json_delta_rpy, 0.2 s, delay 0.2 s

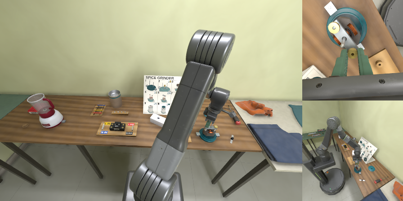R 436 -330 116, 0 0 -100, -86 51 0, 18. Base. Camera -84 1 738, 76 3 -64, 4 -100 0

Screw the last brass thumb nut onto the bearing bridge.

{"arm": {"position": {"x": 0.0, "y": 0.0, "z": -1.8}, "grip": 0.12}}
